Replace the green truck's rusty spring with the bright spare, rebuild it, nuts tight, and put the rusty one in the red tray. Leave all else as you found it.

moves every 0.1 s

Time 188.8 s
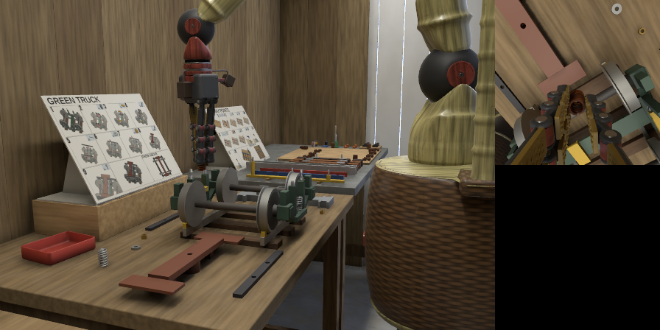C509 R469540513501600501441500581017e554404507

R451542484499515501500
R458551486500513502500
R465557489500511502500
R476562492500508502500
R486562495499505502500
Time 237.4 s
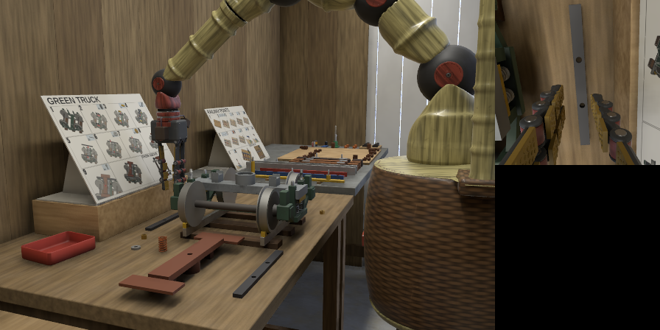C509 R444571575502600499408502539031e523441540

R499542501501498502500
R501522500
hold
R501499500500500501500
hold
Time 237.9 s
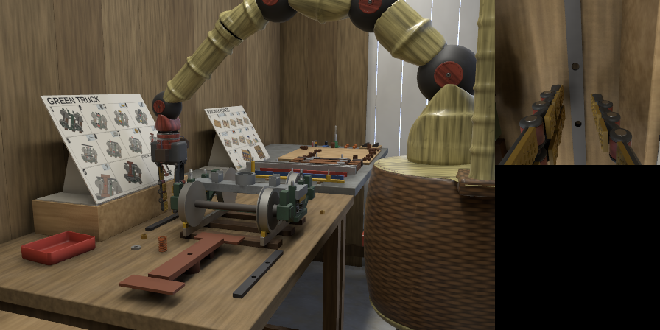C509 R443583575500600500407500537031e520448542

hold
R501505500
R501511500
R502514500
R501510501
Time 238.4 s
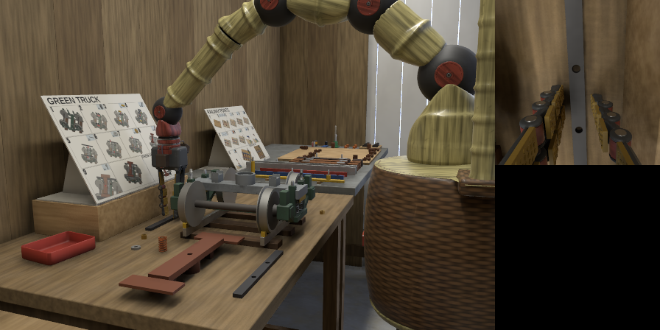C509 R443587575500600500407500537031e519451542

R501505501
hold
hold
R502498499500500500478
hold
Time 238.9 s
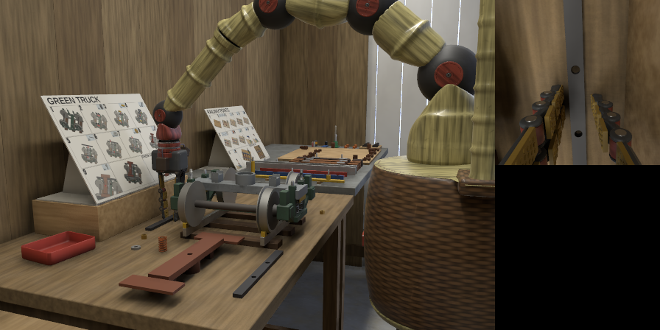C509 R443589575500600500407500537031e519452543

hold
hold
hold
hold
hold
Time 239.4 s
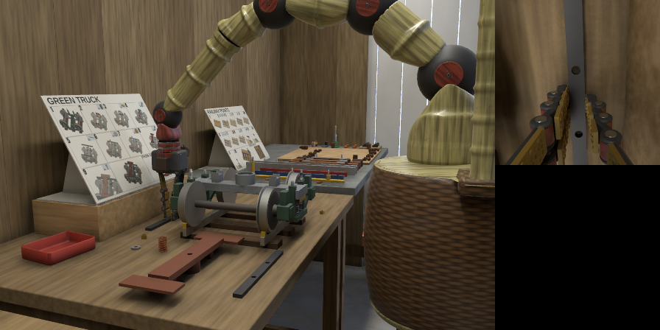C509 R443589575500600500407500537018e519452542

hold
hold
hold
R501497501
R501492501
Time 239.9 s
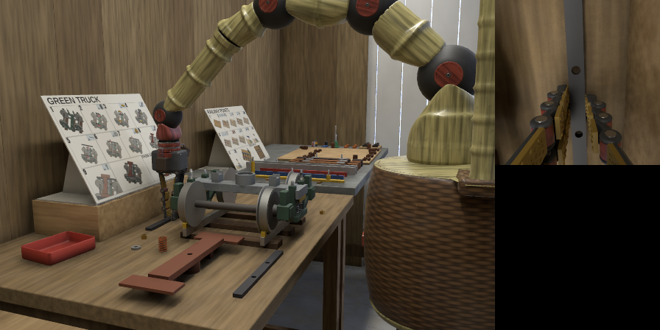C509 R443589575500600500407500537017e519452542

R501486500
R501480500
R501478500
R501484500
R501493500
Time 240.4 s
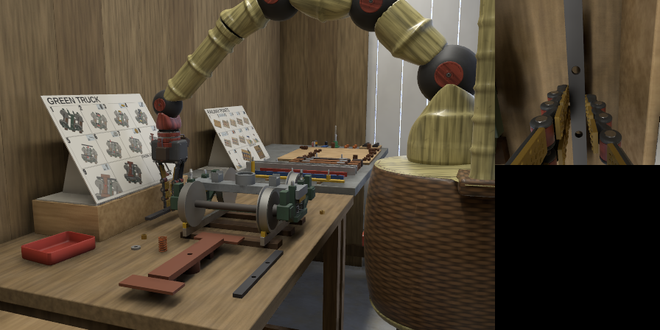C509 R443581575500600500407500537017e521447542

hold
hold
hold
hold
hold
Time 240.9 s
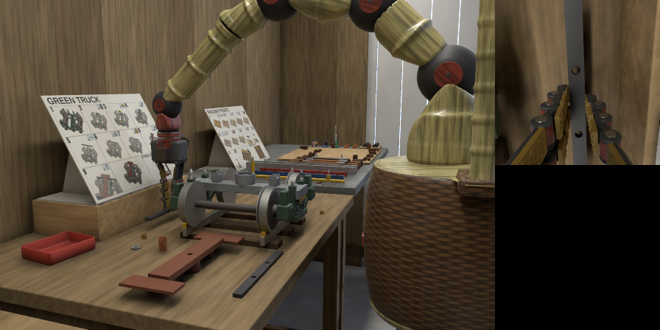C509 R443582575500600500407500537017e520447542

R502496500
hold
hold
hold
hold
R504481498
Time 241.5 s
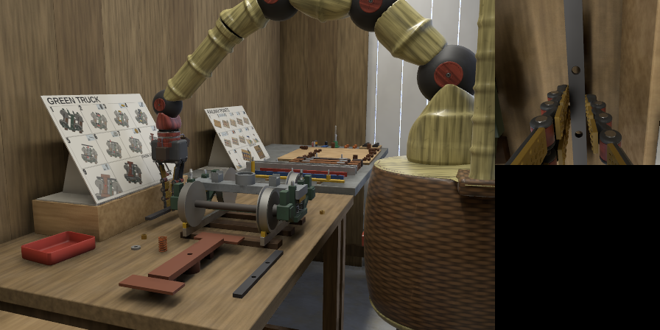C509 R443581575500600500407500537017e521447542

R507464495
R511447493
R516443490
R519441489
R523444486
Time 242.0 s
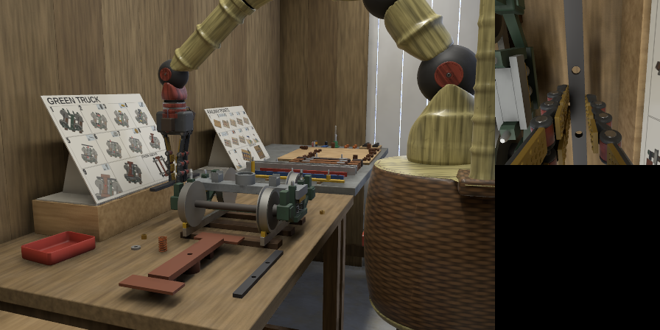C509 R449559571499600500407499537017e531429536

R529452482
R533463479
R533483479
R527499483
R516506490
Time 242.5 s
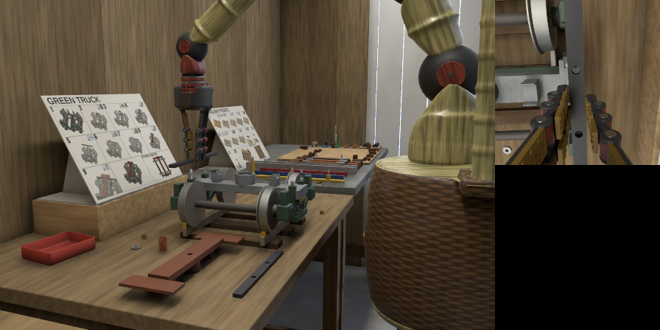C509 R464545561500600500407499537017e544415529

R506502497
hold
hold
hold
R502498500500500501500
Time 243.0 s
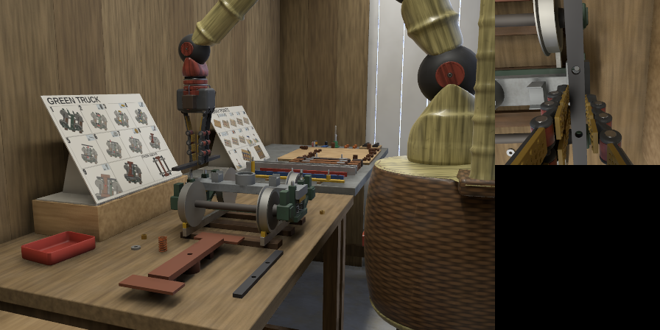C509 R465546560500600500407500537017e544415529

R501500501
R501502501
R501504501
R501505500
R501504500
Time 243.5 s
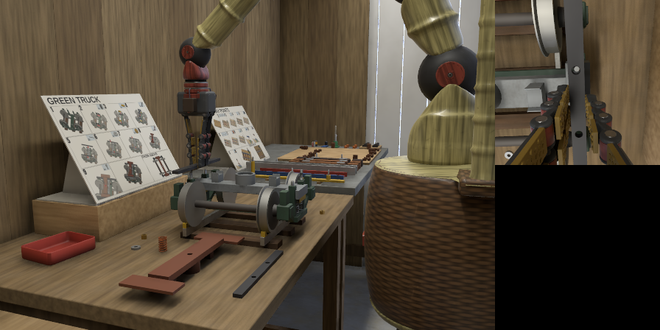C509 R465549560500600500407500537017e544416529

hold
hold
hold
R502504500
R501511500
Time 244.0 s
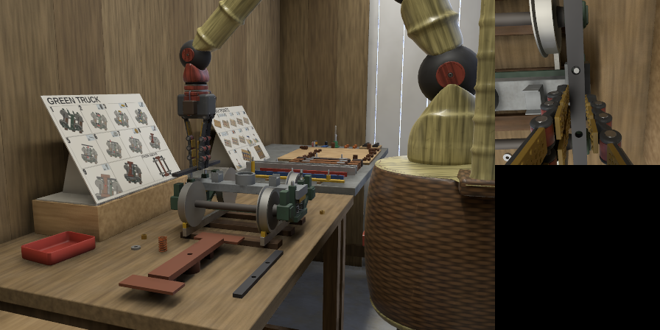C509 R465551560500600500407500537017e543416529

R501514500
R501510501
hold
R502499500
R502499500
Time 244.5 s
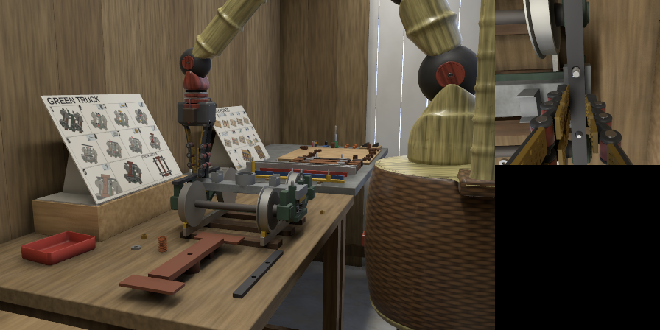C509 R465555560500600500407500537017e541418530

hold
hold
R501500501500500500515
hold
hold
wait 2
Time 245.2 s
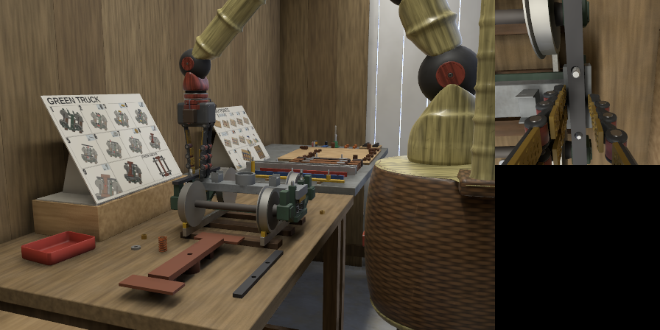C509 R464555560500600500407500537029e541419530

hold
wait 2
R501498500
hold
hold
R502483499
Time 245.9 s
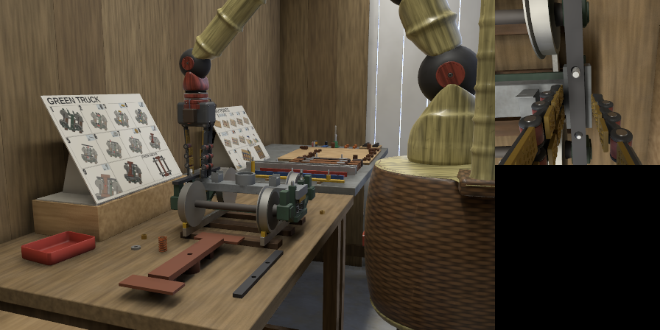C509 R464555560500600500407500537032e541419530

R504469496
R510459483
R518462467
R524470451
R528481441
